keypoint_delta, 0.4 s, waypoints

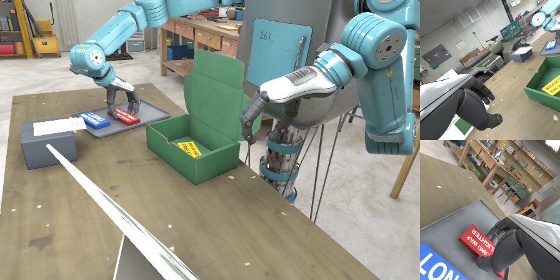R -260 381 889, 0 100 0, 65 0 76, 41, tips 15 18 124, 21 73 125, 4 73 125. L 106 225 468, -22 97 11, 93 17 33, 34, tips 15 -23 124, 21 -71 126, 4 -72 125. Base. Camera 404, 3 46 89, 100 -6 0

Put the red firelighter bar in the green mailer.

R505436494509500512490500489t501513498i499492498m500496499 L500500500496499499504501502t500500500i500500500m500500500
